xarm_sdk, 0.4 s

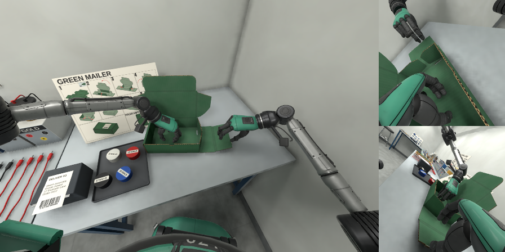R 475 -96 63, 4 40 -92, -7 92 39, 43, tips 16 13 125, 24 71 125, 7 71 126, -10 40 66, -21 39 60. L 466 162 19, -2 12 -99, -15 98 12, 34, tips 16 -21 125, 23 -69 124, 6 -70 125, -10 -40 66, -21 -39 59. Base. Head 8 42. Camera 128 10 509, 66 10 -75, 14 -99 -2
right.set_servo_cartesian([475.1, -95.8, 63.3, 156.7, 3.4, -177.2])
right.set_gripper_position(382)
right.move_thumb(15.7, 12.9, 125.5)
right.move_index(23.6, 71.0, 125.2)
right.move_middle(6.6, 71.2, 125.6)
right.move_ring(-9.6, 39.9, 66.0)
right.move_little(-21.2, 39.3, 59.9)
left.set_servo_cartesian([466.2, 162.3, 19.0, 173.3, 0.0, -171.6])
left.set_gripper_position(297)
left.move_thumb(15.5, -20.7, 124.8)
left.move_index(23.3, -68.9, 124.4)
left.move_middle(6.3, -69.6, 124.6)
left.move_ring(-9.7, -40.2, 65.8)
left.move_little(-21.2, -38.8, 59.2)
base.move(0.0, 0.0, 0.0)
head.move(8.0, 42.1)

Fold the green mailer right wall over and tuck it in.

right.set_servo_cartesian([468.6, -22.9, 125.3, 157.3, 3.4, -174.4])
right.set_gripper_position(285)
right.move_thumb(14.9, 22.8, 123.8)
right.move_index(23.1, 71.2, 125.7)
right.move_middle(5.7, 71.1, 125.7)
right.move_ring(-9.7, 39.6, 65.5)
right.move_little(-21.5, 38.7, 59.3)
left.set_servo_cartesian([465.5, 165.5, 12.7, 172.8, -0.2, -171.6])
left.set_gripper_position(341)
left.move_thumb(15.4, -20.9, 124.7)
left.move_index(24.4, -75.0, 126.3)
left.move_middle(6.3, -74.5, 126.5)
left.move_ring(-9.8, -40.2, 65.8)
left.move_little(-20.6, -38.5, 58.9)
base.move(0.1, 0.1, 0.0)
